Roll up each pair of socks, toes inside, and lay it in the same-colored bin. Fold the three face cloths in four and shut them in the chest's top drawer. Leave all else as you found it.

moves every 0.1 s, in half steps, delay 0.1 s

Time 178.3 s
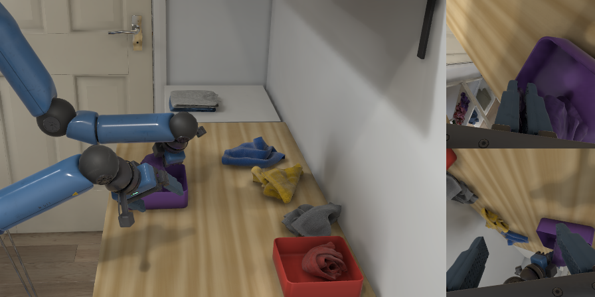C525 R475657525544566561414551507089e375641470 L465680614468574559535567434011e404632578

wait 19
L500500500
L500506500
L500514498
L500520498
L500526498
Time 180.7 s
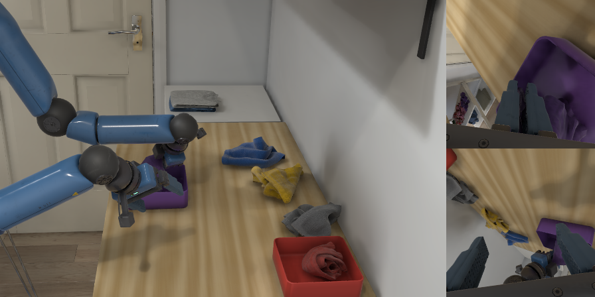C525 R475657525544566561414551507089e375641470 L465682614468574559535567434011e404631578

L500528496
L501528492498500498500
L501526488496500498500
L502526484494500497500
L502520480488500495500
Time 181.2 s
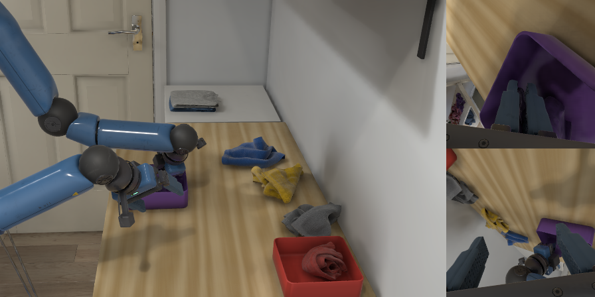C525 R475657525544566561414551507089e375641470 L465690612469576557536565433011e405631578

L503514476483500490500
L503510476479500488500
L505508476477500487500
L505508476477500487500
L505506476477502487500
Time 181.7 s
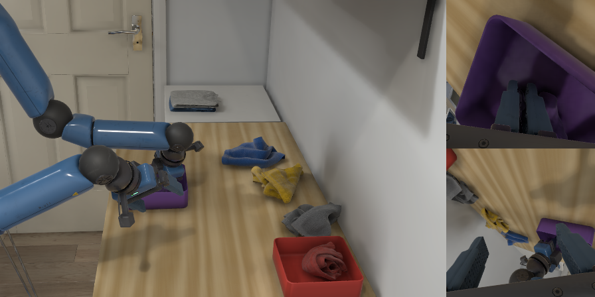C525 R475657525544566561414551507089e375641470 L466693606476586544541550424011e401633578

L504506478475502487500
L504504480475500487500
L504502482475500487500
L504502482475500487500
L504502482477500487500
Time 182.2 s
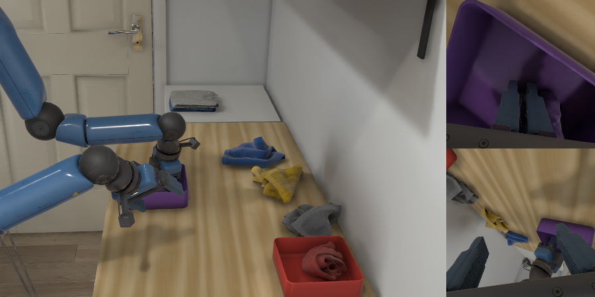C525 R475657525544566561414551507089e375641470 L468695600489597521546524414011e394636580

L504502482477500487500
L506500483475500487500
L506500483475500487500
L504502484477500487500
L503500486477500487500
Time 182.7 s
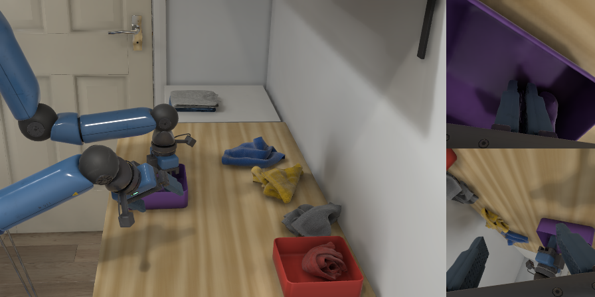C525 R475657525544566561414551507089e375641470 L469695595501600499547499412011e389637582

L503500486475500487500
L505500488475500487500
L505500490481500490500
L503500494487500493500
L500500496
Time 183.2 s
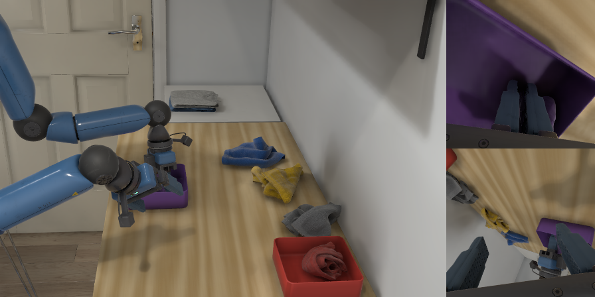C525 R475657525544566561414551507089e375641470 L470695592511597480546478414011e386638584

hold
hold
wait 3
L500502500
hold
hold
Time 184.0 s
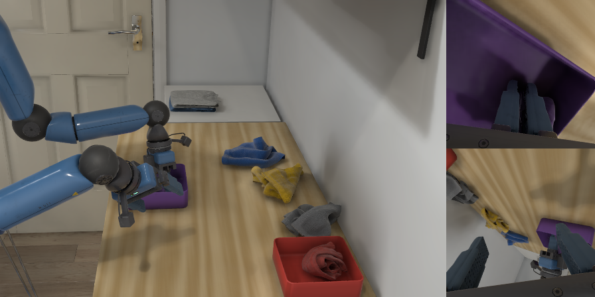C525 R475657525544566561414551507089e375641470 L470695592512597478545475415011e386638584

L500502500504500502500
L498502500510500505500
L498502502515500508500
L498500502521500510500
L498500502523500513500
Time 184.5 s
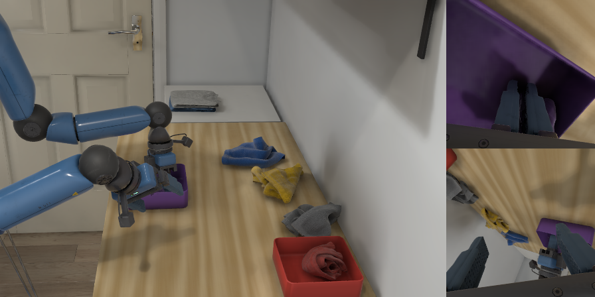C525 R475657525544566561414551507089e375641470 L470695592506599489547487412011e388638582

L498500502523500513500
L498500504523500513500
L498500504523500513500
L498498504525500513500
L498498502523500513500
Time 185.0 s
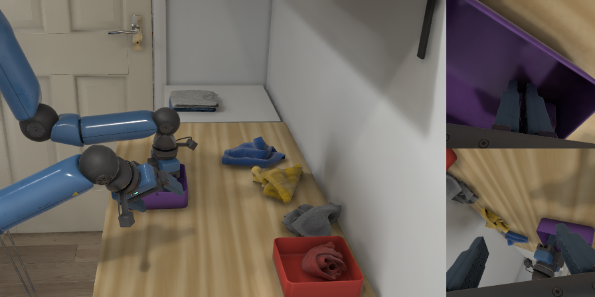C525 R475657525544566561414551507089e375641470 L469695593494599511547513412011e393636580

L498498500519500510500
L498498500513500507500
L498500502
L500500502502500500500
hold
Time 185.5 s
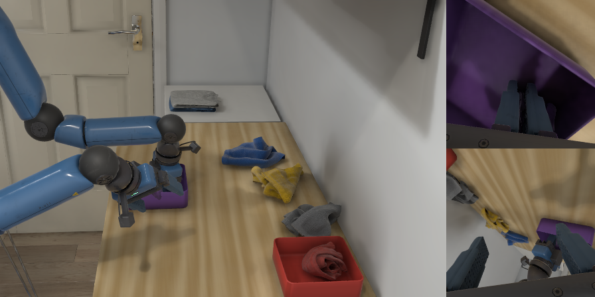C525 R475657525544566561414551507089e375641470 L469695593489597521546524414011e395635578

hold
L500500500500500500492
hold
L500500500500500500510
L500498500500500500503
L500498500500500500514
hold
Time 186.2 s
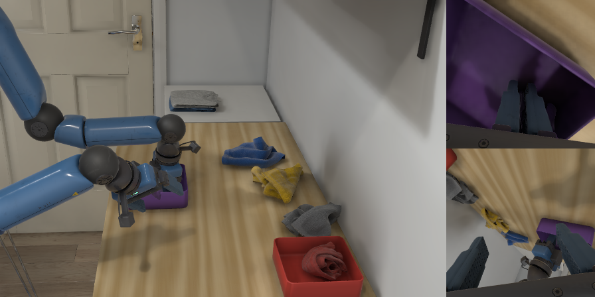C525 R475657525544566561414551507089e375641470 L469695593489597521546524414010e395635578

hold
hold
L500500500500500500513
hold
hold
hold
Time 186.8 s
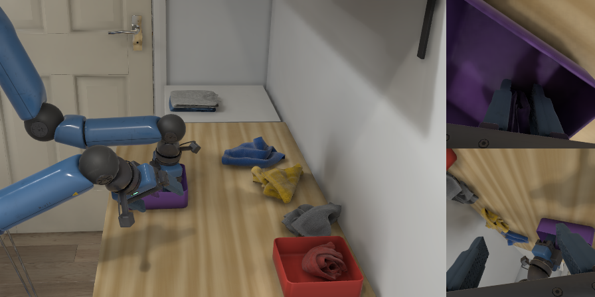C525 R475657525544566561414551507089e375641470 L469695593489597521546524414034e395635578

L502500500
L506500503
L511498507500500500503
L519498510
L521500510
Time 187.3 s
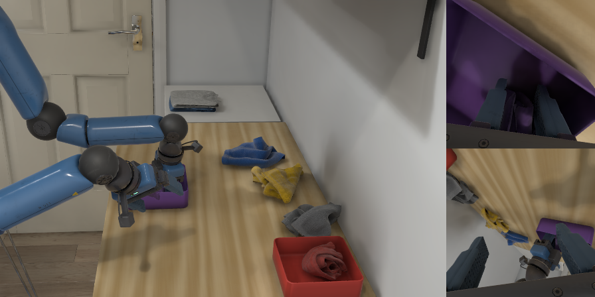C525 R475657525544566561414551507089e375641470 L471695594489597521546524414037e397635579

L517498510
L511482507
L506460503
L502440500500500500503
L500430500
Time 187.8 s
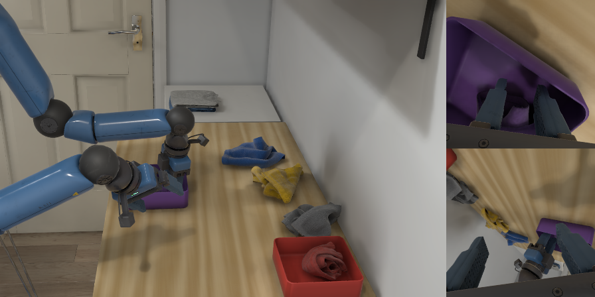C525 R475657525544566561414551507089e375641470 L474687596489597521546524414037e401633579

L506434505497496494509
L513446513492490483500
L519456526486486476505
L526460541484484476500
L534462554484484476506
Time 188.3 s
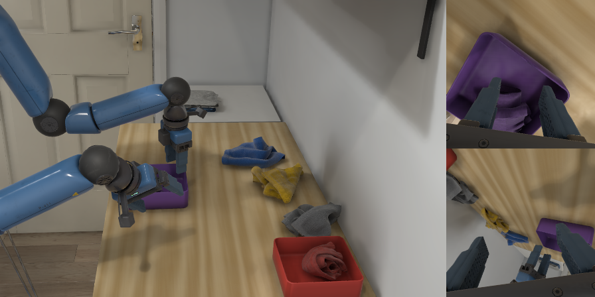C525 R475657525544566561414551507089e375641470 L479672601503599512556508418051e400633583

L541464565485486474500
L539470565488488477503
L530480554492490483500
L518488534493492489500
L506494515
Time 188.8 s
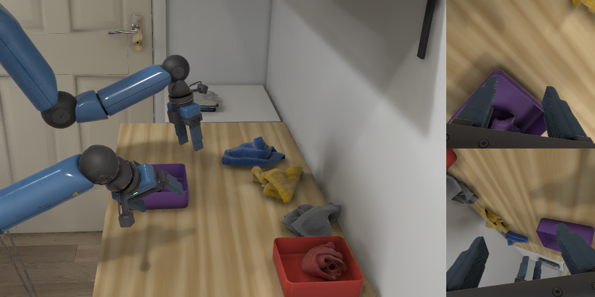C525 R475657525544566561414551507089e375641470 L487665616520598503564489424060e403631590

L500500502
hold
hold
hold
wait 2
L487506493500500502500
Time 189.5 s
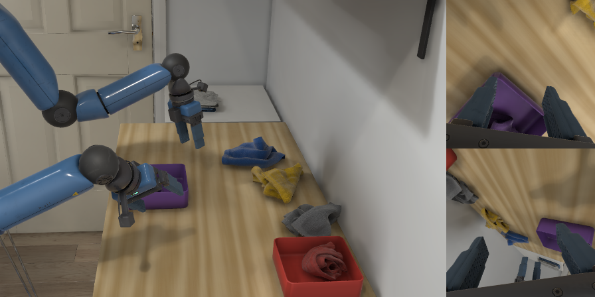C525 R475657525544566561414551507089e375641470 L488665617521598502565488425060e403631591

L474514483499498506503
L459522473499496510500
L449528466499496512506
L446534462499496512500
L446534460499494512500
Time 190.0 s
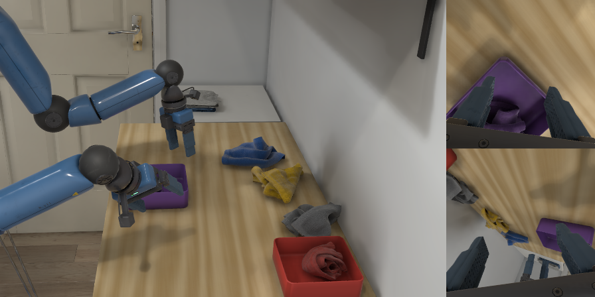C525 R475657525544566561414551507089e375641470 L478671610513599502568492427066e395635587

L446534460498494514500
L450532460498494514504
L461526468497496512500
L472520477497498508500
L485512488500498504500
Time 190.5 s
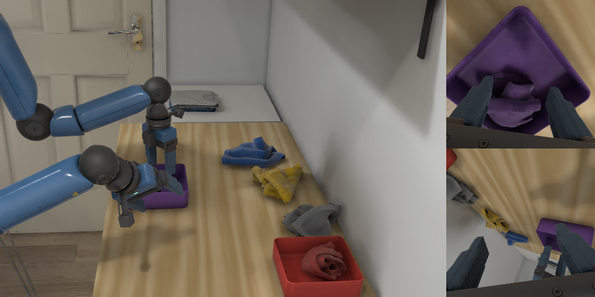C525 R475657525544566561414551507089e375641470 L466679601502600501571499430070e388637583

hold
L500498500
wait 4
L500498500
hold
hold
hold
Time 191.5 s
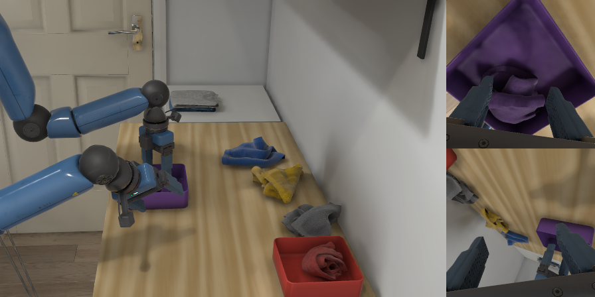C525 R475657525544566561414551507089e375641470 L464680599500600500572500431070e387638583

L502510500498498504500
L504522498493496507497
L506532497489496509500
L504538496489496511500
L500538496489496511500
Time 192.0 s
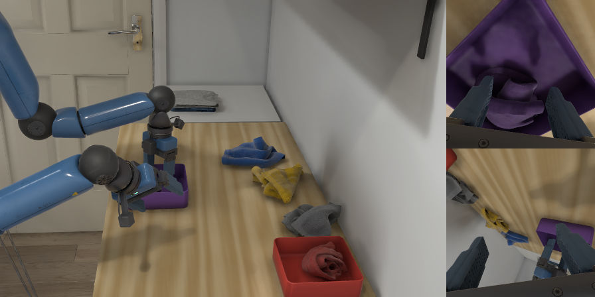C525 R475657525544566561414551507089e375641470 L465687599493600493574500433067e391636584

L496538496489498509500
L496532496489500507500
L494524495491500507500
L493514493495500506500
L493504493498500502500
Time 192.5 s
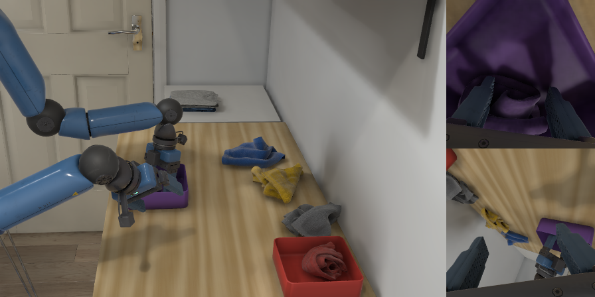C525 R475657525544566561414551507089e375641470 L464695597486598485575500433067e395635586

L489500489
L486500484
L486502484
L491500489500500500497
L495500493500500500508
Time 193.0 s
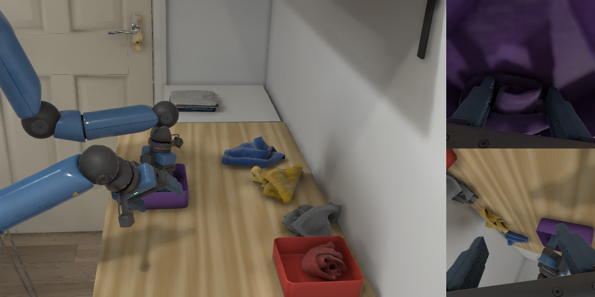C525 R475657525544566561414551507089e375641470 L461695594486598484575500433067e392636584

hold
hold
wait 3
L500500500500500500494
hold
hold
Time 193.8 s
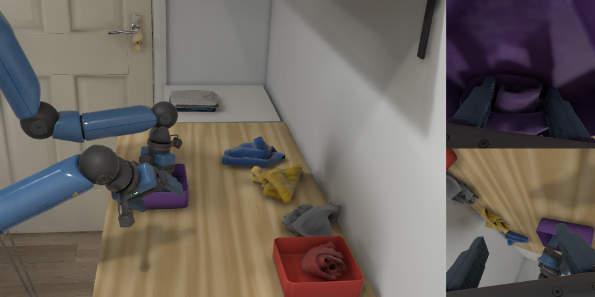C525 R475657525544566561414551507089e375641470 L460695594486598484575500433065e391636584

hold
L500498500500500500494
hold
L500500500500500500497
hold
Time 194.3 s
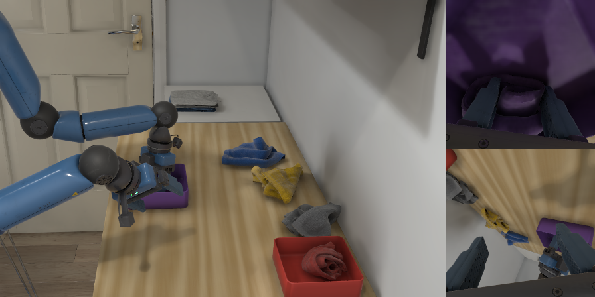C525 R475657525544566561414551507089e375641470 L460695594486598484575500433050e391636584

hold
hold
L500500500500500500494
hold
L500498500500500500494
hold
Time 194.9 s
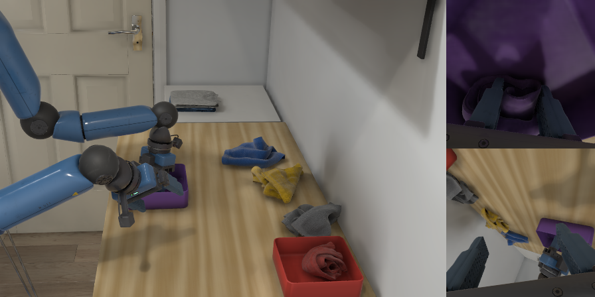C525 R475657525544566561414551507089e375641470 L461695594486598484575500433039e391636584

hold
hold
hold
hold
hold
hold
hold
L498500500
hold
L500500500
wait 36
L500500500500500500494
hold
hold
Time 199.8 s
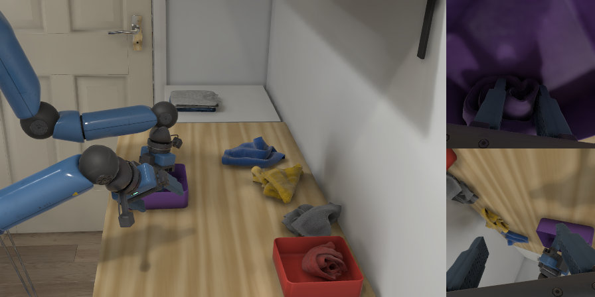C525 R475657525544566561414551507089e375641470 L460695594486598484575500433038e391636584

L500500500500500500504
L500500500500500500504
L498500500500500500504
L498500500500500500507
hold
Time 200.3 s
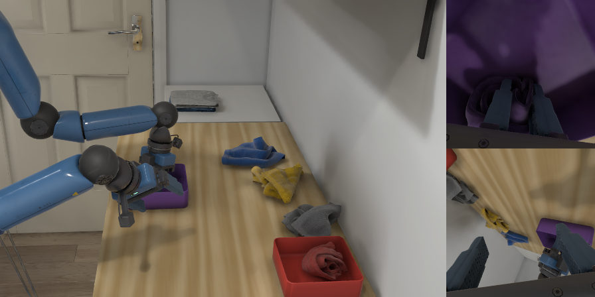C525 R475657525544566561414551507089e375641470 L460695594486598485575500433024e391636584

hold
hold
L500498500500500500494
hold
L500500500500500500494
hold
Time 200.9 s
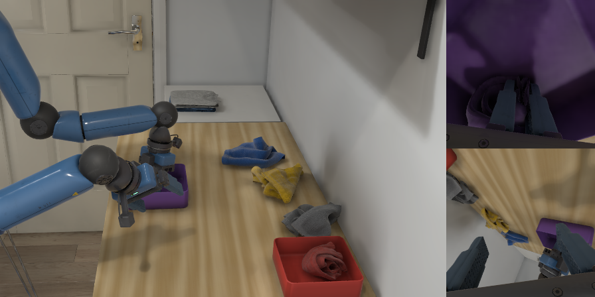C525 R475657525544566561414551507089e375641470 L460695594486598485575500433013e391636584

L500500500500500500497
hold
hold
hold
L500500500500500500496
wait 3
L500500500500500500497
L500500500500500500497
L500500500500500500497
hold
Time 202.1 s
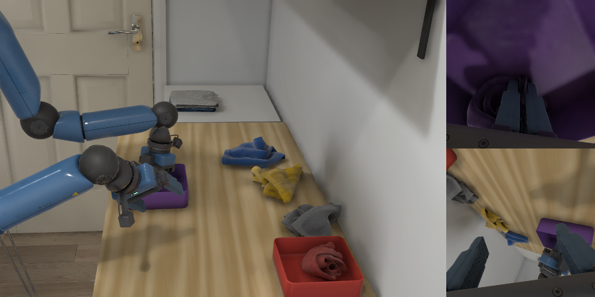C525 R475657525544566561414551507089e375641470 L460695594486598484575500433010e391636584

hold
L504488500503500492500
L508474503508500485500
L512460505510500479500
L515452506511498473500
L518452502503496470500
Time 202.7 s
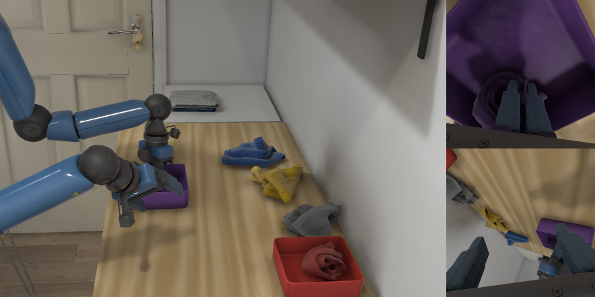C525 R475657525544566561414551507089e375641470 L463687595502600491575493434010e385638582

L518454498493494469500
L521456494487494470500
L523460490483494470497
L523462488483494470500
L524458486483494472500
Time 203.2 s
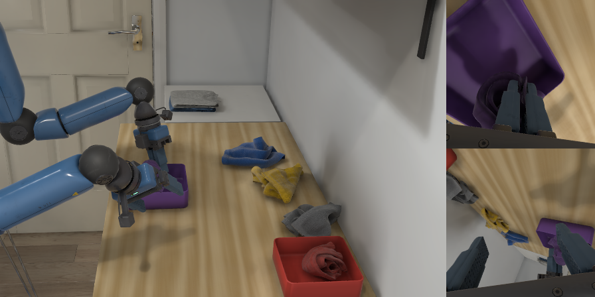C525 R475657525544566561414551507089e375641470 L468676593528594483573467440010e378640582

L526456485483492472500
L530454485483492474500
L534452482484488480500
L541452478487482489500
L551448473487480491500
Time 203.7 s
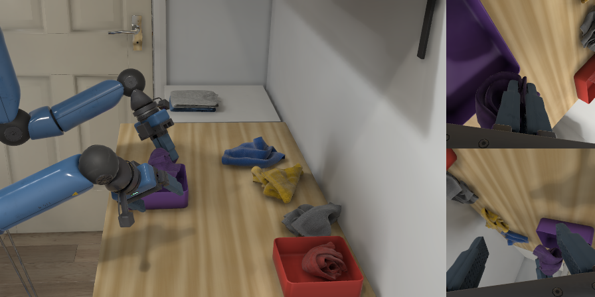C525 R475657525544566561414551507089e375641470 L478662588551582473569443455010e376640581

L556448470487480493500
L549456473491484493497
L536468480492490495500
L517482490496494498500
L504494496498498498500
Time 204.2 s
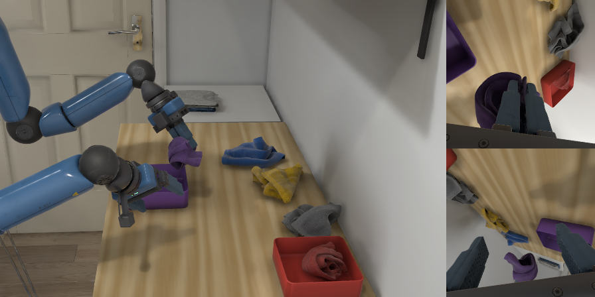C525 R475657525544566561414551507089e375641470 L489652582558577474570436469010e383639582

hold
hold
hold
hold
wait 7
L505492494505502492500
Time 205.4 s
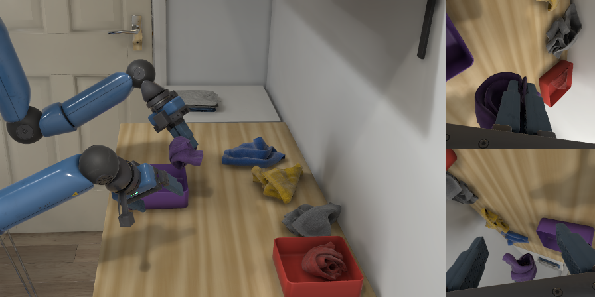C525 R475657525544566561414551507089e375641470 L489652582559577474570436469010e383639582

L509484489510506483500
L514478481515510473500
L518472478520514468500
L519472476520514466500
L519470476520512466500
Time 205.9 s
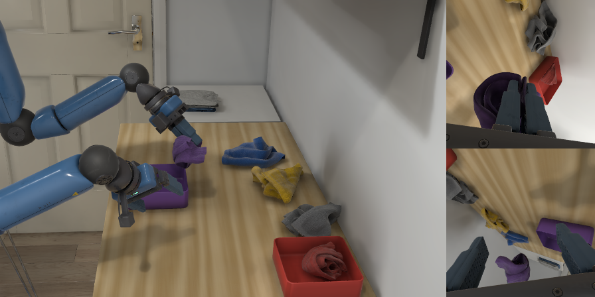C525 R475657525544566561414551507089e375641470 L493646577574564478549427452010e377640579

L516472478522510468500
L516472480521510470500
L516474480519510470500
L516474480519508470500
L514476481521508470500
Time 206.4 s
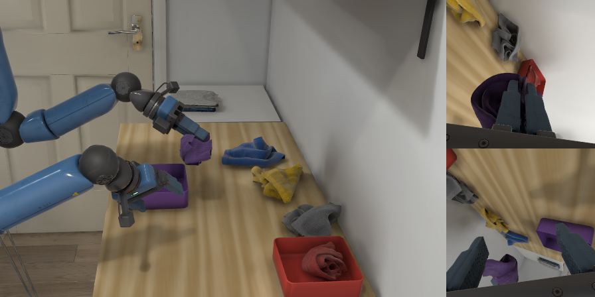C525 R475657525544566561414551507089e375641470 L498639571588545482523428434010e372641578

L514476481521506472500
L514476483519504474500
L512478483517504474500
L512480485519504474500
L509478487519502474500
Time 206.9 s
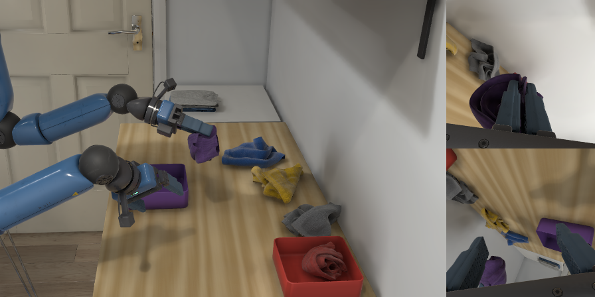C525 R475657525544566561414551507089e375641470 L502633567595526484504438422009e369641577

L509478487517502474500
L509480487517502474500
L509480487517500474500
L509480489517498476500
L509480489515498475500
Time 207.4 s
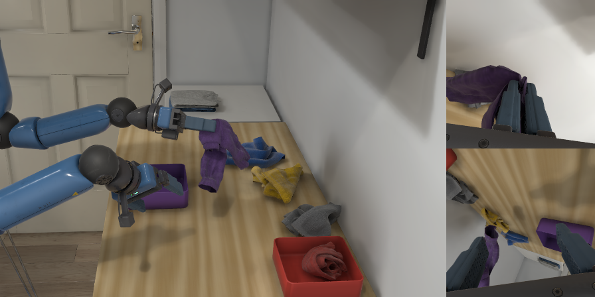C525 R475657525544566561414551507089e375641470 L504628563599505486490453413009e368641577

L509482489515498477500
L507486493512498481500
L503490494507498487500
L500496496505500492500
hold
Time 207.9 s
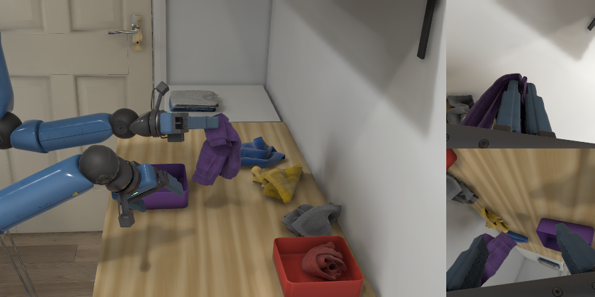C525 R475657525544566561414551507089e375641470 L506624561599489488485464408009e369641577

hold
hold
hold
hold
hold
